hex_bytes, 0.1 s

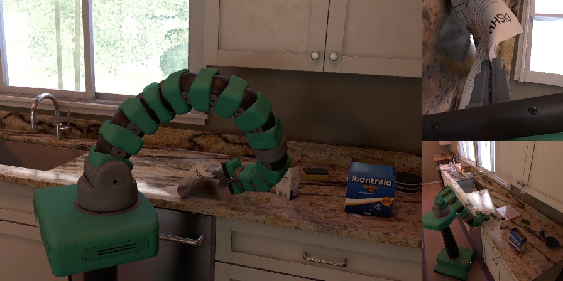R 31 517 1497, -63 22 75, -32 -95 1, 2. Camera 619, 1 26 97, 100 -3 0

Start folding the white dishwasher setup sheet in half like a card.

82F78E80B83D813832FF1
